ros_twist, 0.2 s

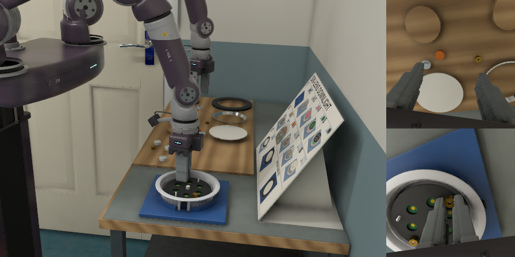R 440 -12 49, 0 0 -100, 2 100 0, 13. L 360 418 140, 1 -1 -100, 18 98 -1, 72. Base. Camera 718 -951 553, -25 90 -36, 96 28 4

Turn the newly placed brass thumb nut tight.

right_twist: {linear: {x: -0.007, y: -0.016, z: 0.000}, angular: {x: -0.01, y: 0.00, z: -2.24}}
right_gripper: {position: 0.007}
left_twist: {linear: {x: 0.000, y: 0.000, z: 0.000}, angular: {x: 0.00, y: 0.00, z: 0.00}}
left_gripper: {position: 0.072}
cmd_vel: {linear: {x: 0.000, y: 0.000}, angular: {z: 0.00}}
